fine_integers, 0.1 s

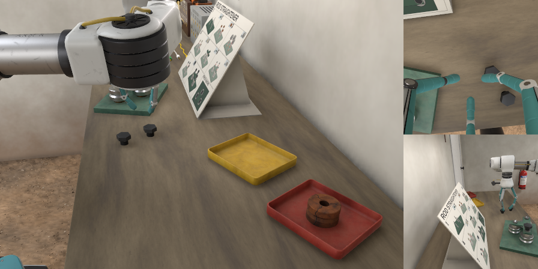R 514 -161 67, 0 0 -100, -89 -46 -1, 45, tips 0 -29 199, 25 15 200, -25 14 200. Base. Camera 72 -1002 465, 53 71 -46, 80 -60 0
51375,-16139,6661,-26776,16313,-17,4538,0,-2940,19937,2485,1465,19967,-2520,1440,19954,0,0,0

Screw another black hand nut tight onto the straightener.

49901,-20407,5236,-28925,12189,-97,4558,0,-2961,19941,2510,1490,19974,-2536,1420,19984,10,3,-2
